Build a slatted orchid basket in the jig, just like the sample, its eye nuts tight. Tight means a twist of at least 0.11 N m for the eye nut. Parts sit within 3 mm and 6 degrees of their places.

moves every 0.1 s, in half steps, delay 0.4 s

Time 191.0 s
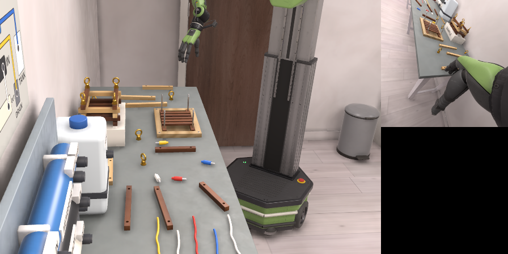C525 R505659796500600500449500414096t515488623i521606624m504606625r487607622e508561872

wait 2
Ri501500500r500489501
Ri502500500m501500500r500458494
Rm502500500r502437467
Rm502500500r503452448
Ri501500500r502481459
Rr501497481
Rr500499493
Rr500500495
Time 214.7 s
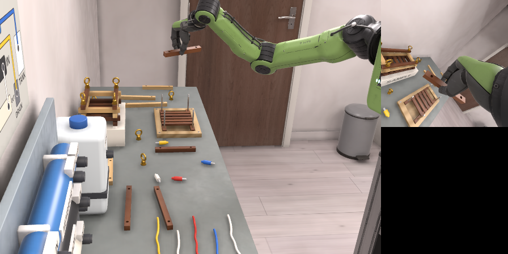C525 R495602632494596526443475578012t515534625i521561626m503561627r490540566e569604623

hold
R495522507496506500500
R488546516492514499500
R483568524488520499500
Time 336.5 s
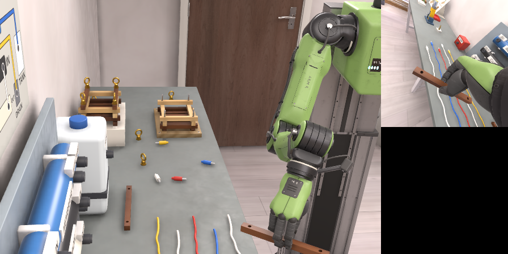C525 R562650449502600501445502417012t514534625i521560626m504562626r490540566e574635532

R501502497500500500500 B467500500
B478500500
B489500500
B494500496
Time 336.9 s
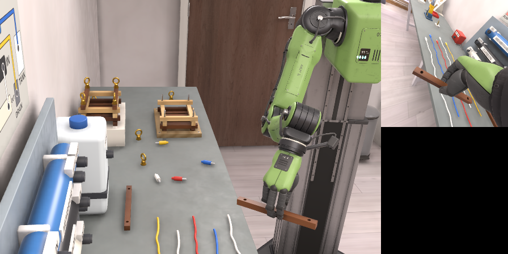C525 R562650474502600500445502417012t514534625i521560626m504562626r490540566e573635557

B492500487
B484500475
R497496507 B475501464
B468501453
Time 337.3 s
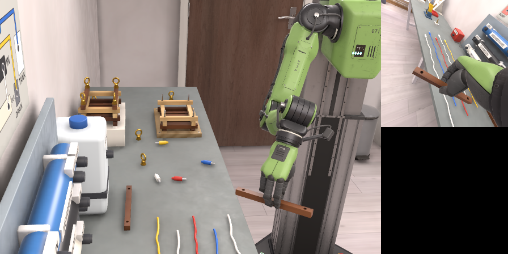C525 R562650482502600500445501417012t514534625i521560626m504562626r490540566e573635568

B461502445
R501498502 B456503437
B451503430
B448504426
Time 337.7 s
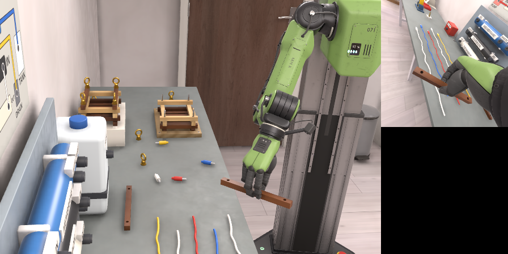C525 R550651496502600501438502422012t514534625i521560626m504562626r490540566e569635579

R501498504 B445504423
B444504421
B443504421
B444504421
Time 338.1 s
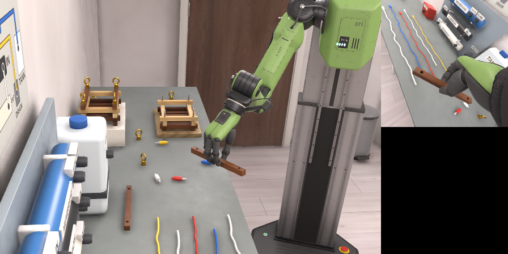C525 R526651536502600500424502435012t514534625i521560626m504562626r490540566e562635611

B447504424
B450504428
B454503435
B459503444
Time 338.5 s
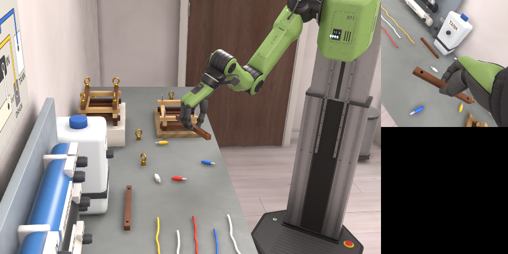C525 R509651590502600499411502455012t514534625i521560626m504562626r490540566e561635654

B465502452
R499500498 B472502462
B480501473
R497502495 B488501483
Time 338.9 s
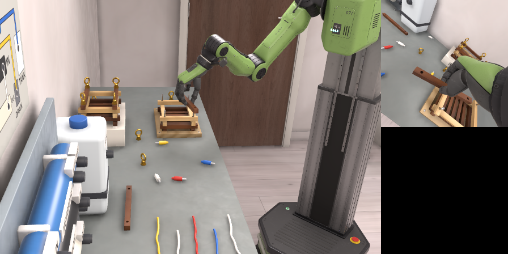C525 R505650639502600499403501474012t514534625i521560626m504562626r490540566e569635693

R497502493
hold
hold
hold
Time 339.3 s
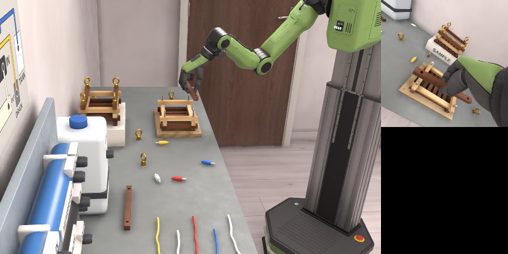C525 R507650664502600499401501484012t514534625i521560626m504562626r490540566e578635713

hold
hold
hold
hold
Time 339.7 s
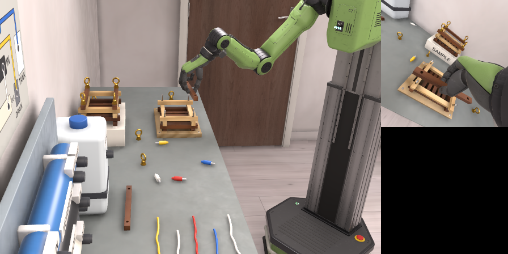C525 R507651664502600499401502484012t514534625i521560626m504562626r490540566e579635715

R502514502498504498500
R503528505497508495500
R503532505497510493500
R504526503497508493500
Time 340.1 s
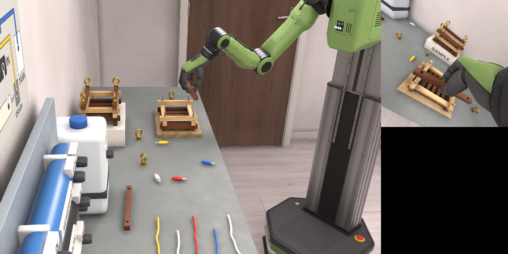C525 R507651665502600499401502485012t514534625i521560626m504562626r490540566e579635715

R502516500
R502508500
hold
R502500500500502500500
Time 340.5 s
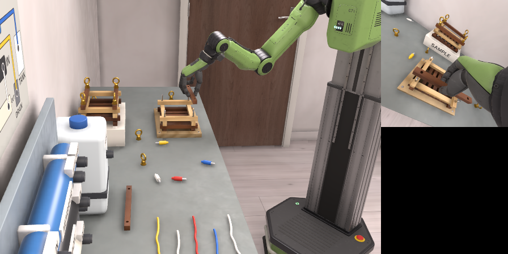C525 R507656666505600497401505490012t514534625i521560626m504562626r490540566e579636716

R500500500
R500500500500500500500
hold
hold
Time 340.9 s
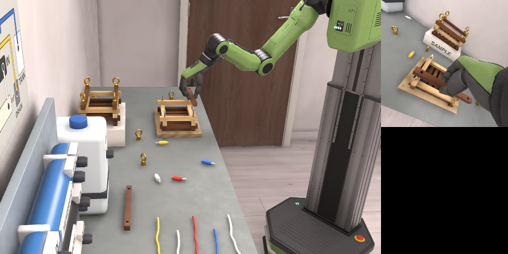C525 R508657666506600496401506491012t514534625i521560626m504562626r490540566e580636716

R498502498
R499506496
R499508496
R500510498
R502512500
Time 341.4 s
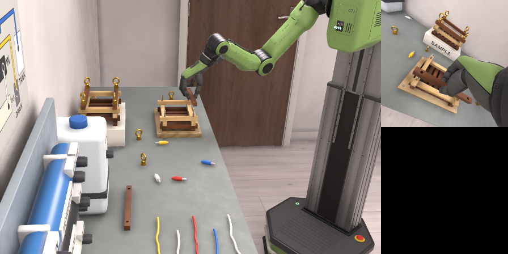C525 R508657666506600496401506492012t514534625i521560626m504562626r490540566e580636716

R502512500
R500512500500502500500
R500512500
R500512500500500500500
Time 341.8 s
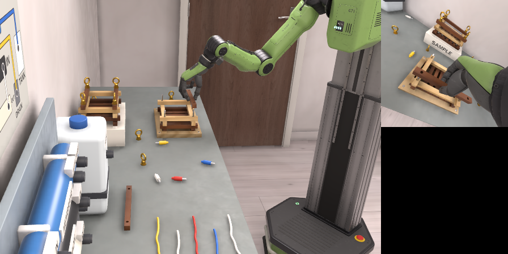C525 R507659665506600496401506491012t514534625i521560626m504562626r490540566e580636716

R500512500
hold
hold
hold
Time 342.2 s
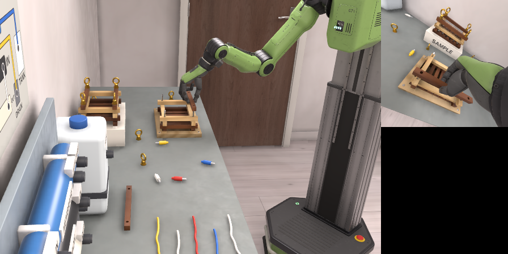C525 R507662665507600496401506492012t514534625i521560626m504562626r490540566e581637716

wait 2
R502508500498502500500
R502518500
R502520500498502500500
R502516500498502500500
hold
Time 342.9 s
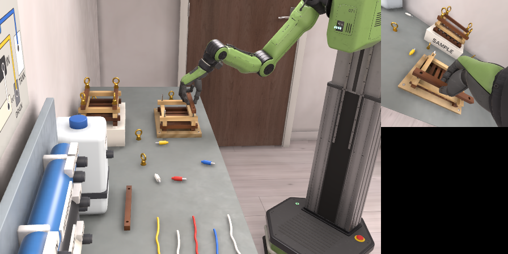C525 R507663665507600496401506492012t514534625i521560626m504562626r490540566e581637716

hold
hold
Rt500501500i500496499m500498500
R500498500t500499500i500499500m500499500
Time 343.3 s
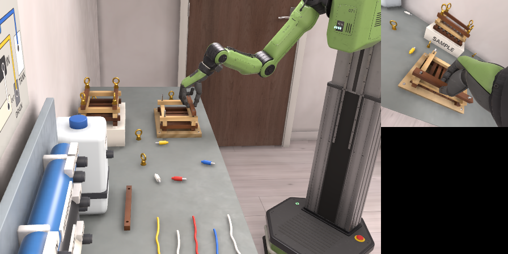C525 R508667665507600494400507493012t514534625i521560626m504562626r490540566e583638717

R500496500t500499500i500501500m500501500
R502490500t500498500i499503500m500503500
R502474500500502500500t500497500i499504500m500504500
R498456502502502500500t501492499i500507499m500507499
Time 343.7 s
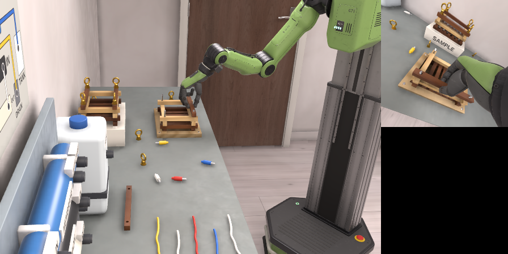C525 R508667665507600494400507493013t514534625i521560626m504562627r490540566e583638717

R490436518504508501500t501491499i502507499m501507499
R482428539506514499500t501494499i503505500m501504499
R475440564508522500500m501501499
R468458585508528500500
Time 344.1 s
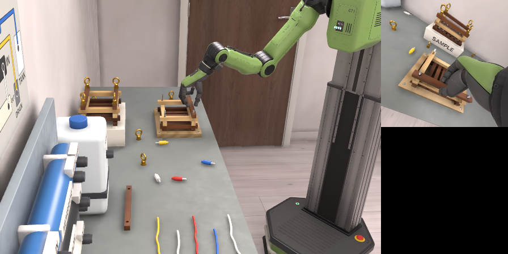C525 R508665665507600494400507494018t513531625i520564626m504565627r490540566e582638717

R466472595508532502500i501500500m501500500
R465478599508534502500m501500500
R469482602509534504500
R471480602509534504500
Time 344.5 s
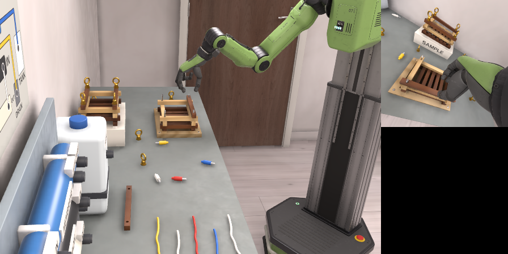C525 R504651673506600497400507504033t515523624i523570626m505571625r490540566e576633719

R475478601509534506500
R478474600509532506500
R482474590509530506500
R486476577507526506500
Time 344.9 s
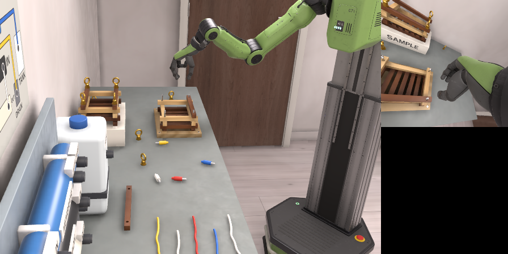C525 R497646694505600502404504528033t515523624i524570626m506571625r490540566e570628729

R493486545
R498494518502506502500
hold
hold
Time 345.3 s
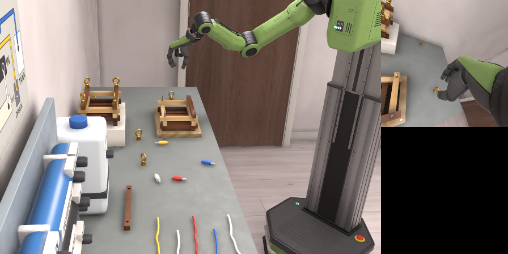C525 R491641714502600507413498550033t515523624i524570626m506571625r490540566e567623740

B501500501
B505500505
B513500513
B524500520
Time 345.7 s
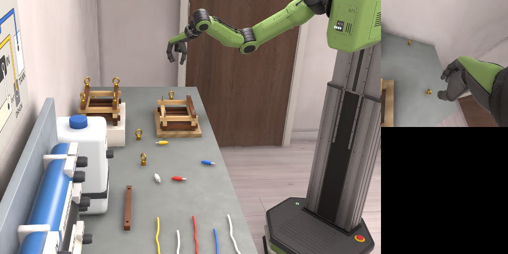C525 R490639720500600508417495556033t515523624i524570626m506571625r490540566e566621743

B534500524
R496504493 B543500529
R497502495501498498500 B550501538
B557501547
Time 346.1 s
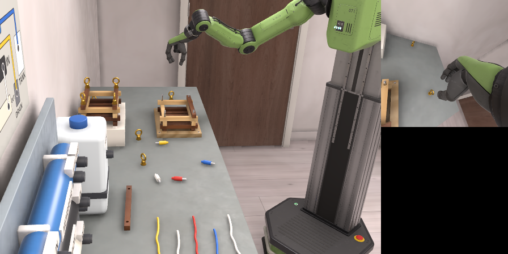C525 R489639714499600508416495554033t515523624i524570626m506571625r490540566e563621739

B562502552
B566502558
B569502562
R502500496 B569503564
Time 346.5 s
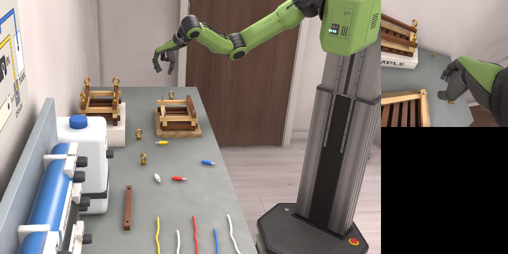C525 R477639680499600508410496544033t515523624i524570626m506571625r490540566e549621713

B570503567
B568503565
B565503561
B560502558
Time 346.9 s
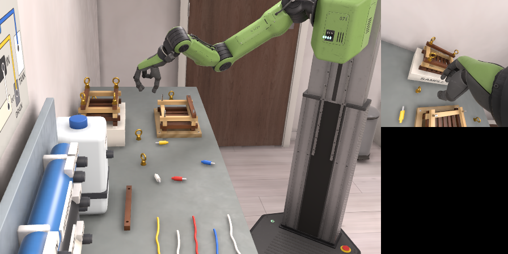C525 R466640626498600508404496527033t515523624i524570626m506571625r490540566e532621671

B554502552
B547502546
R501498504 B539501539
B530501528
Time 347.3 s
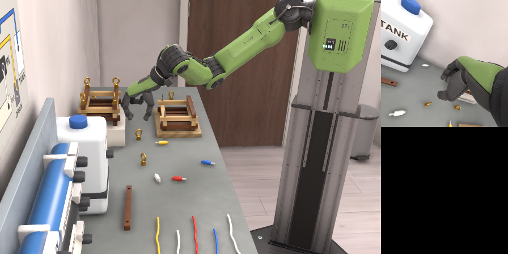C525 R467640565497600508400496508033t515523624i524570626m506571625r490540566e522621623

B521500520
B511500511
R501496507498500501500
hold
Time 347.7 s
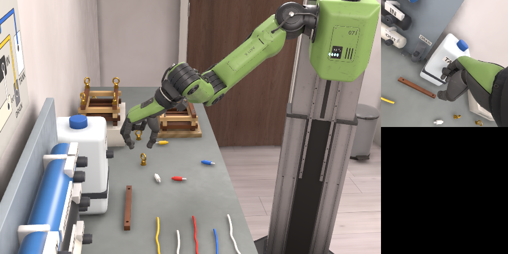C525 R474640523495600507400496495033t515523624i524570626m506571625r490540566e521621588

hold
hold
hold
hold
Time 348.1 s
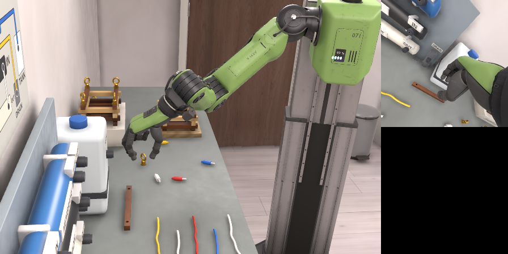C525 R477640513495600507400495491033t515523624i524570626m506571625r490540566e521621579

hold
R498504501
R492526499
R485554497
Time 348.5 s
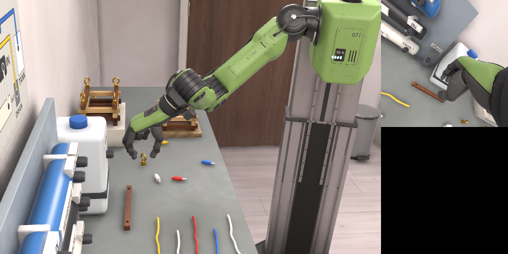C525 R477639513495600507400495491033t515523624i524570626m506571625r490540566e521621579

R478578495497500500500
R473594496496500498500
R471598496496498498500
R472592497496498498500
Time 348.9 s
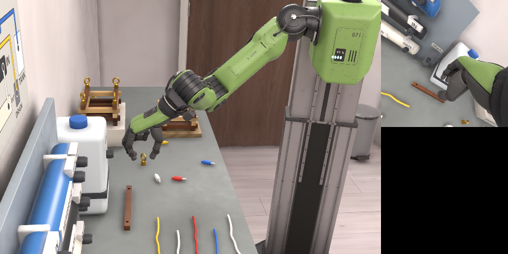C525 R476641513495600506401495491033t515523624i524570626m506571625r490540566e521622579

R476578496494498499500
R482560497494498499500
R490532500497500500500
hold
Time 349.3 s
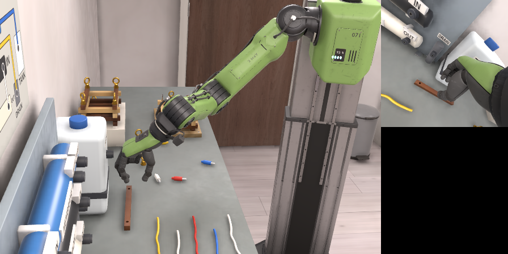C525 R471660512496600505400497491033t515523624i524570626m506571625r490540566e524625581

hold
hold
R496520501499500498500i500499500
R494540502t501505499i500496499m500498499r500500499
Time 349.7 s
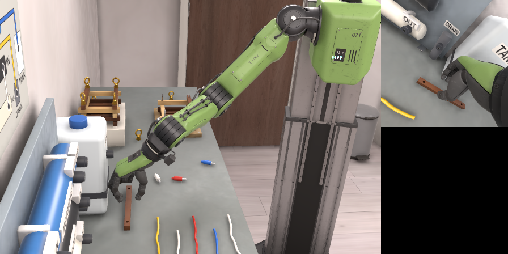C525 R467673511498600502401498490033t515523624i524570626m506571625r490540566e525627581

R497548503497498497500t500502500i500498500m500498500r500499500
R500544500t501504500i500497500m500498500r500500499
R500538500497498497500t501508498i500496499m500496499r500500497
R500526500t500499501i500501500m500500501r500500501
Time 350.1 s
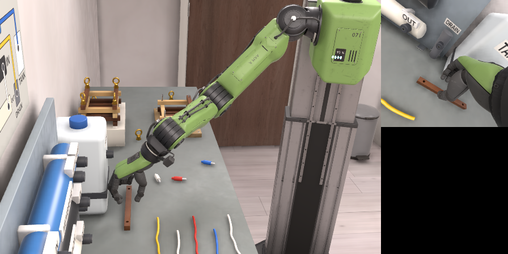C525 R466676512498600501401498490032t515523624i524570626m506571625r490540566e526627581

R500512500m500501501r500500502
Rt499495501r500500502
hold
hold
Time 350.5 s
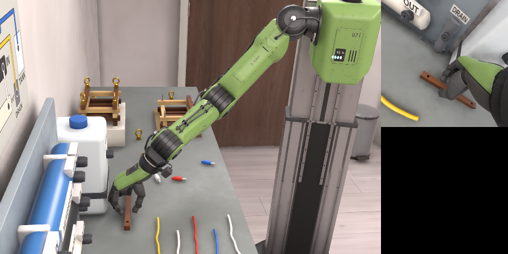C525 R466684512500600500401500489021t516530623i524565625m506567624r490540564e527628580

Rt501506500i498497500m498497500
Rt500505501m498497501
R500500500t500506500m498497500
Rt501507499i499497500m499497500
Rt501505500m499496500
